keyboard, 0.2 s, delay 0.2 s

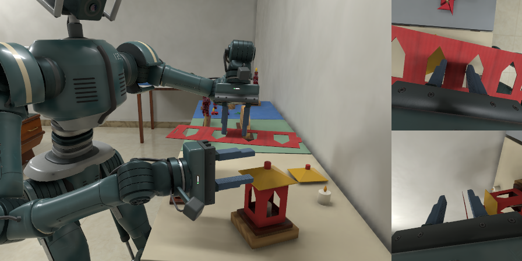R 96 232 504, 95 0 30, 0 100 0, 45. L 99 226 710, -10 93 -34, -97 -1 25, 41. Base. Camera 510, 0 30 95, 100 1 0

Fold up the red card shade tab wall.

L> a10 r7 s27 e6 x5
